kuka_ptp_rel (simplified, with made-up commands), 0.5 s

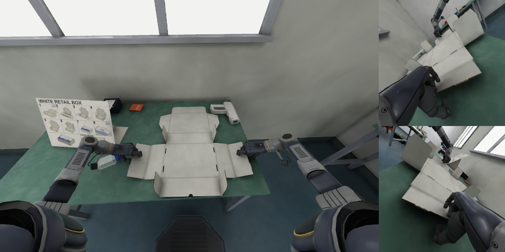R joints 63 55 -84 47 112 -81 -107, 469 -315 776, 4 26 -96, 15 95 26, 29, tips 16 16 107, 16 77 108, 6 44 74, -10 40 66, -22 39 60. L joints 67 47 -72 54 98 -85 -102, 458 312 777, 5 -26 -96, -19 95 -26, 29, tips 16 -16 107, 16 -77 107, 6 -43 74, -10 -40 66, -22 -40 59. Torso joints 589. Base. Head 0 48. Camera 112 0 1448, 67 0 -75, 0 -100 0

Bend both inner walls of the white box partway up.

R: PTP_REL {A1 0.62, A2 -2.26, A3 0.41, A4 2.47, A5 2.44, A6 0.40, A7 0.77}
R: GRIP(21.3)
R: SET_thumb({thumb_x 0.9, thumb_y 5.3, thumb_z 0.1})
R: SET_index({index_x 1.6, index_y -6.3, index_z 0.5})
L: PTP_REL {A1 -0.54, A2 -2.03, A3 0.03, A4 1.45, A5 3.06, A6 0.19, A7 0.30}
L: GRIP(20.4)
L: SET_thumb({thumb_x -0.1, thumb_y -5.9, thumb_z -1.0})
L: SET_index({index_x 1.6, index_y 6.0, index_z 0.1})
SET_torso({t1 1.3})
